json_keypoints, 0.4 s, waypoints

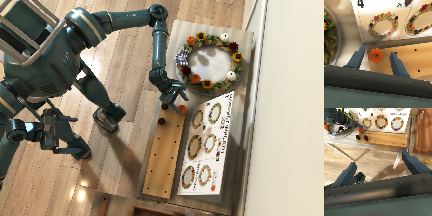R 357 -120 1127, 47 60 -65, 80 -59 3, 110. L 506 309 884, 56 12 -82, 22 -98 0, 60. Base. Camera 854 -151 2336, -26 25 -93, 73 69 -2
{"right": {"points": [300.1, -192.6, 1204.0, 304.3, -81.8, 1124.5, 408.8, -159.0, 1128.6]}, "left": {"points": [438.4, 294.3, 982.2, 514.2, 270.2, 883.8, 496.8, 348.1, 883.7]}, "base": [0.0, 0.0, 0.000]}

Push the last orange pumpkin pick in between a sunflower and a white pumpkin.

{"right": {"points": [300.2, -192.7, 1204.2, 304.4, -81.9, 1124.7, 408.9, -159.1, 1128.8]}, "left": {"points": [438.4, 294.7, 967.5, 513.7, 271.3, 869.2, 497.6, 346.6, 869.1]}}
